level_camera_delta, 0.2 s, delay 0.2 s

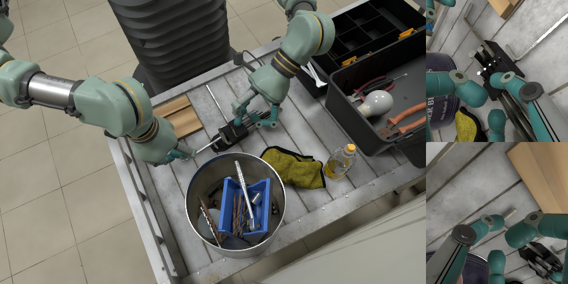R -170 604 258, 7 100 5, 66 -8 74, 9, tips 0 1 146, 16 9 110, -16 9 110. L -9 607 343, -64 64 -43, -26 34 90, 10, tips 0 -1 146, 16 -10 108, -16 -10 109. Base. Camera 643, -11 90 43, 99 12 0

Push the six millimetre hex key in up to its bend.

R502518499500501499501t500498500i500501498m499500499 L499512503502500500516t500525509i500499500m500500500 B500500500
